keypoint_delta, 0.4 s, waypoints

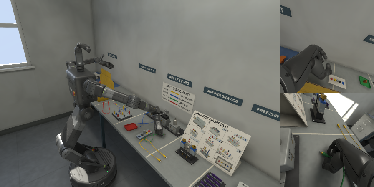R 224 917 1139, 24 97 0, 2 0 -100, 11, tips 17 28 106, 18 65 108, 6 43 74, -10 40 66, -21 39 59. L -334 554 1965, 71 64 -31, -40 1 -92, 7, tips 18 -31 107, 18 -63 108, 6 -43 74, -10 -41 66, -21 -39 60. Base. Camera 924, 1 41 91, 100 -3 0

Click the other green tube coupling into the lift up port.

R502510500500500504500500496t500499500i500500500m500500500r500500500l500500500 L499500500499500496503500504t500500500i500500500m500500500r500500500l500500500 B500500500
